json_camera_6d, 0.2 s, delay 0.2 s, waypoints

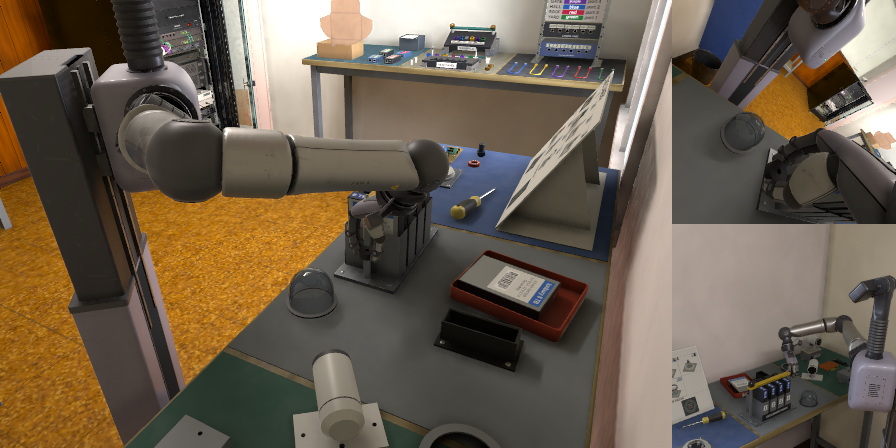R 50 44 789, 4 87 50, -61 -37 70, 20, tips 13 22 104, 20 54 105, 6 55 105, -8 35 48. Base. Camera 554, -3 -87 -50
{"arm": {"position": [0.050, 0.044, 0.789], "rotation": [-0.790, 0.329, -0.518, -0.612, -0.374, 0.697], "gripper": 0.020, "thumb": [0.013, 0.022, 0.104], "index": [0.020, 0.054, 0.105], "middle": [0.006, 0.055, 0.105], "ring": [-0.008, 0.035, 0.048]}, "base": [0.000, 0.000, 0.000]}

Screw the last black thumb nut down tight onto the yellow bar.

{"arm": {"position": [0.051, -0.060, 0.801], "rotation": [-0.004, 0.498, -0.867, -0.999, 0.028, 0.020], "gripper": 0.006, "thumb": [0.015, 0.036, 0.100], "index": [0.019, 0.046, 0.103], "middle": [0.005, 0.049, 0.103], "ring": [-0.008, 0.035, 0.048]}, "base": [0.000, 0.000, 0.000]}
